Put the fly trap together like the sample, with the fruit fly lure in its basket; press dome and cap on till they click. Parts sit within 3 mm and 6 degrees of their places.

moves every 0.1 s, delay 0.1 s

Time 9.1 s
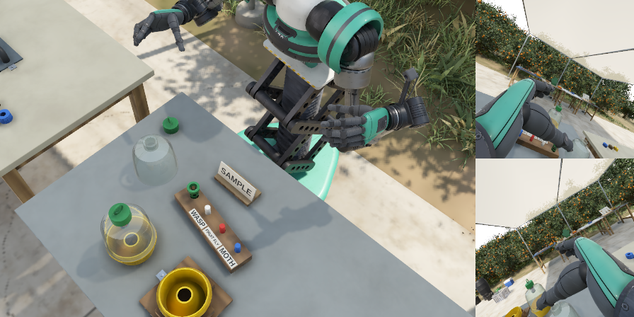C556 R447706491505515401409460489096t515488623i521606624m504606625r487607622l472604602e466765604 L552700423405518525530543585096t515512623i521394624m504394625r487393622l472396602e589777468

hold
B503500498
B512502493
B522503486
B529504482
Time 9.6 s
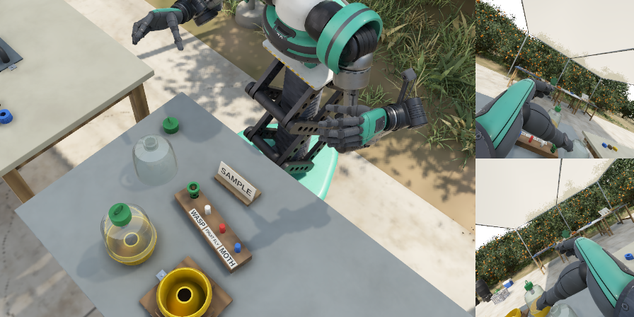C556 R444705490503515401409460491096t515488623i521606624m504606625r487607622l472604602e464765603 L547700421405518527532543584096t515512623i521394624m504394625r487393622l472396602e584777464

B531504481
B527503484
B518502489
hold
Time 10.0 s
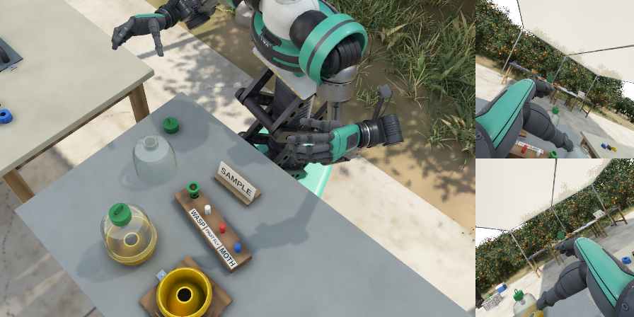C556 R431706486499515401408461495096t515488623i521606624m504606625r487607622l472604602e458765599 L531701412407518531536542583096t515512623i521394624m504394625r487393622l472396602e572777455

hold
hold
hold
hold
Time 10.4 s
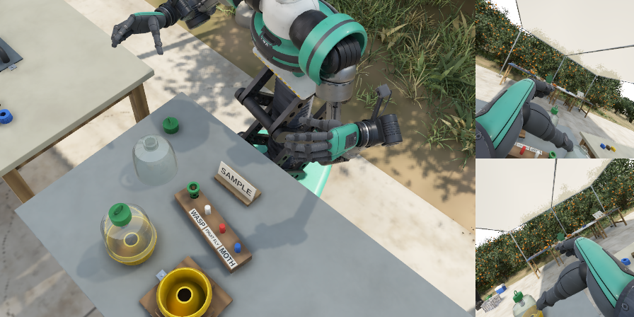C556 R432705487499515401408460495096t515488623i521606624m504606625r487607622l472604602e458765599 L533700413407518531536543583096t515512623i521394624m504394625r487393622l472396602e572777455

hold
hold
hold
hold
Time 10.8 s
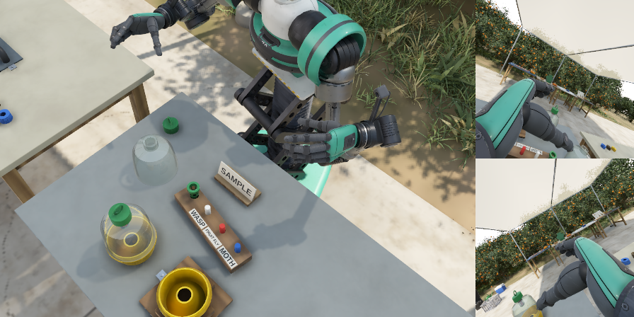C556 R432706487499515401408460495096t515488623i521606624m504606625r487607622l472604602e458765599 L532700413407518531536543583096t515512623i521394624m504394625r487393622l472396602e572777455

hold
hold
Lm500503500
Li498500500m500520498r500513502l500503502
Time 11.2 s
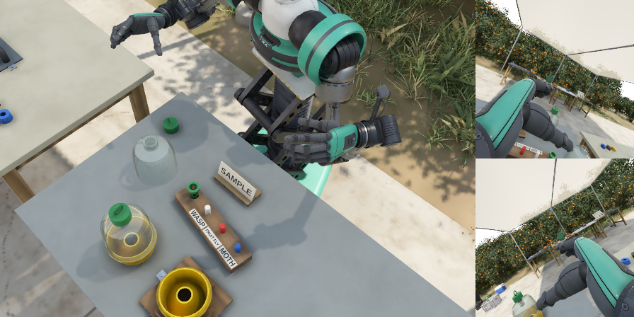C556 R432706487499515401408460495096t515488623i521606624m504606625r487607622l472604602e458765599 L532700413407518531536543583096t515512623i521394624m504394625r487393622l472396602e572777455

Li496500500m500547483r501546492l502524507
Li495500500m502556459r502561468l506556494
Lm502540454r502550450l507561465
Li498500500m502516467r501521456l504539454
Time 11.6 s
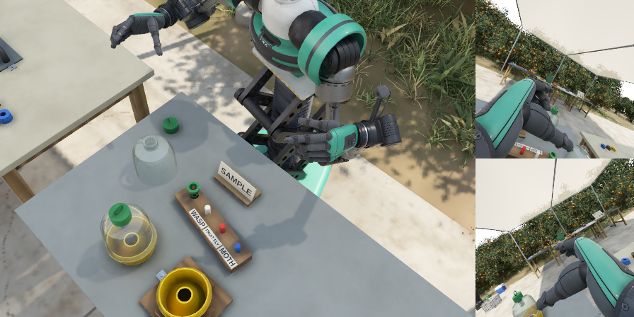C556 R432706487499515401408460495096t515488623i521606624m504606625r487607622l472604602e458765599 L532700413407518531536543583073t515512623i516395624m506453589r489455592l477451597e572777455

Lr501505475l502510464
Lm500500495l500500488
Lr501500496l501500498
L499500500m500500499r500500498l501500498
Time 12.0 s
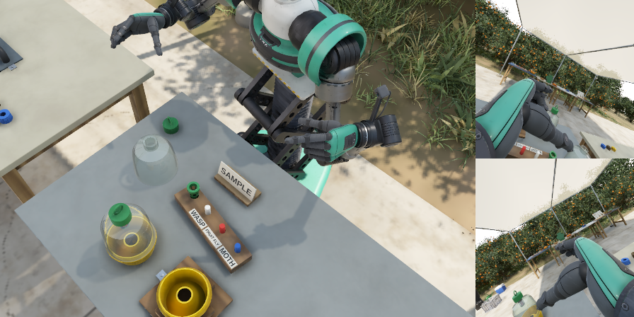C556 R432706487499515401408460495096t515488623i521606624m504606625r487607622l472604602e458765599 L532700413407518531536543583072t515512623i516395624m506456574r490460568l479462563e572777455

L496499500501501500500l501500498
L491498500501502499500
L485497500502504499500l500500499e494497493
L479497501503505498500e491496491
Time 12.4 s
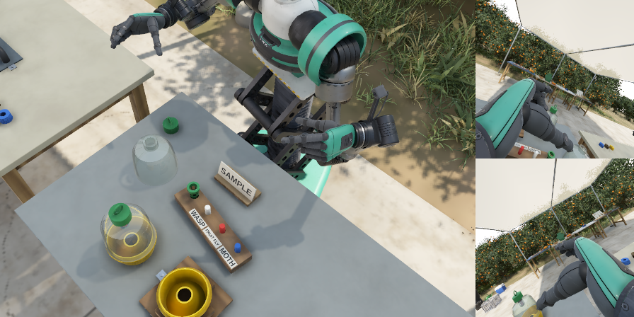C556 R432706487499515401408460495096t515488623i521606624m504606625r487607622l472604602e458765599 L529700413408518535539541583072t515512623i516395624m506456574r490460566l479462561e571777454

L473496502504506497500e490495490
L468495504505506496500l500499499e490493488
L463495506505507495500e488492487
L458496508505508494500e487491486
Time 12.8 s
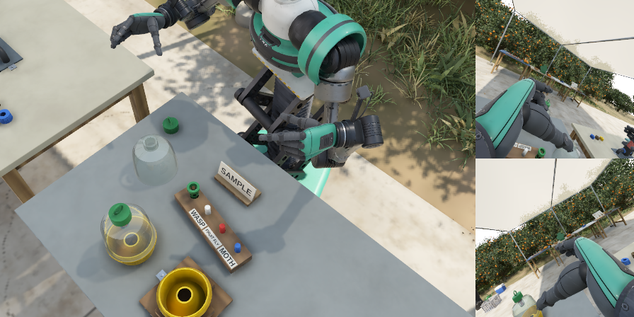C556 R432706487499515401408460495096t515488623i521606624m504606625r487607622l472604602e458765599 L515698415413521545549533581072t515512623i516395624m506456574r490460566l479461560e567774449

L454496511505508492500e486489484
L451497514505507491500e485487484
L449498517504506489500e485486484
L448500521503506488500e485484483
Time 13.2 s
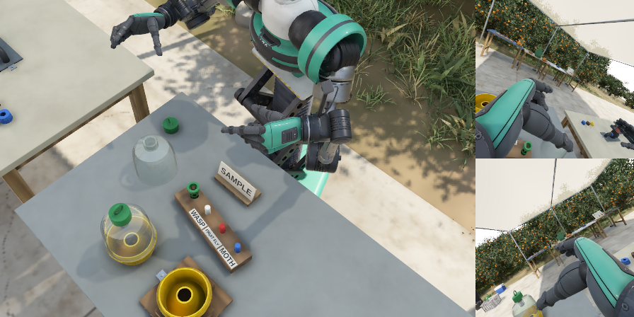C556 R432706487499515401408460495096t515488623i521606624m504606625r487607622l472604602e458765599 L495697421422528556561520576072t515512623i516395624m506456574r490460566l479461560e561769442

L447504524503505486500e485483483
L448508526502503485500e485483484
L450512527500501485500e486482485
L453516527499499484500e488481486
